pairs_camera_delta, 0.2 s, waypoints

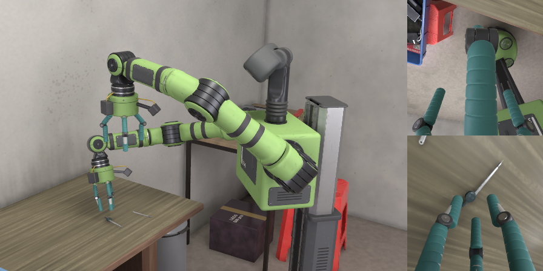R -345 256 1738, 16 99 6, 56 -5 -83, 39. L -224 25 1360, -3 95 31, -21 -31 93, 102. Camera 1563, 3 -95 -31

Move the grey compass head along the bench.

R: position x=-1 y=+8 z=+0 rotation rx=-0.1 ry=+0.0 rz=+0.4 | L: position x=+1 y=+0 z=+0
